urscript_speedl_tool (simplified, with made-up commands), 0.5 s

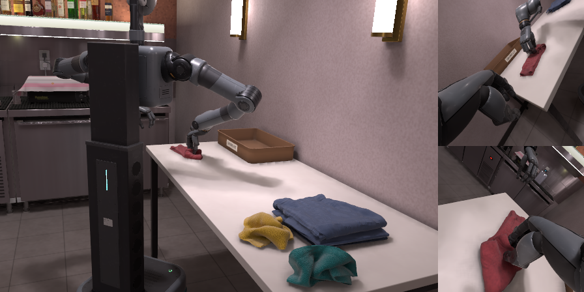R -113 536 1955, -4 100 5, -56 -6 82, 11, tips 17 32 123, 25 59 125, 6 60 125, -13 55 121. L -393 463 2186, 20 98 -2, -97 20 13, 28, tips 17 -25 124, 26 -69 125, 6 -69 124, -15 -69 121. Base. Camera 1367, 1 25 97, 100 -4 0

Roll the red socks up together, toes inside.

right: speedl(in_tool([-0.001, 0.017, -0.006, 0.02, 0.00, -0.01]), a=5)
right: rq_move(187)
right: set_thumb([0.000, -0.013, 0.000])
right: set_index([0.001, 0.012, 0.000])
right: set_middle([0.000, 0.010, 0.000])
right: set_ring([-0.002, 0.017, -0.001])
left: speedl(in_tool([0.000, 0.000, 0.000, 0.00, 0.00, 0.00]), a=5)
left: rq_move(181)
left: set_thumb([0.000, 0.000, 0.000])
left: set_index([0.000, 0.000, 0.000])
left: set_middle([0.000, 0.000, 0.000])
left: set_ring([0.000, 0.000, 0.000])
set_base([0.000, 0.000, 0.000])
